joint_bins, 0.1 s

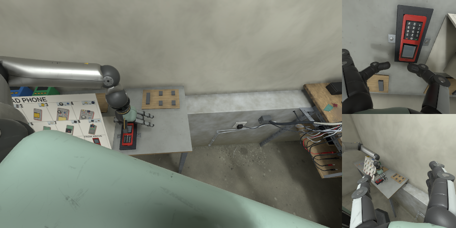R joints -21 60 61 129 -60 46 167, 400 -291 553, 42 90 -15, 91 -42 2, 126, tips 0 -75 145, 23 74 147, 0 74 147, -23 74 147. L joints 67 66 -98 120 -68 -26 74, 374 316 75, 5 2 -100, -39 92 0, 34, tips 0 26 129, 23 -102 130, 0 -26 131, -23 -102 130. Torso joints 843. Base. Head 19 60. Camera 116 21 753, 47 16 -87, 32 -95 0

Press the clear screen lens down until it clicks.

128 128 128 128 128 128 128 255 128 128 128 128 128 128 128 128 128 128 128 128 129 128 130 135 129 120 133 113 128 131 131 128 128 128 128 125 132 128 128 128 128 128 128 128 128 128
